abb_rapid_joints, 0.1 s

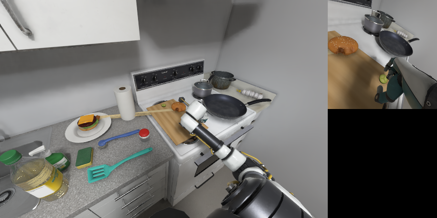R joints 4 46 113 9 -100 91, 418 -508 72, 21 0 -98, 16 -99 3, 29, tips 16 16 107, 16 78 108, 6 43 74, -10 40 66, -21 39 59. Torso joints 389. Base. Head -33 37. Camera 72 -52 590, 66 -43 -61, -54 -84 1
MoveAbsJ [4.2,46.4,112.9,8.6,-99.9,91.4], vmax, fine, tool0;
g_MoveTo 28.9;
Set_thumb [15.8,16.5,106.9];
Set_index [16.1,77.5,107.7];
Set_middle [6.3,43.2,74.3];
Set_ring [-10.3,40.3,65.8];
Set_little [-21.1,39.0,59.2];
Set_torso [389.2];
Set_base [0.0,0.0,0.0];
Set_head [-33.0,37.0];

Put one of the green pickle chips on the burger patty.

MoveAbsJ [0.9,52.7,111.3,14.6,-98.8,97.2], vmax, fine, tool0;
g_MoveTo 28.7;
Set_thumb [15.3,16.6,106.7];
Set_index [16.2,77.3,107.7];
Set_ring [-10.3,40.2,65.7];
Set_little [-21.4,39.2,58.6];
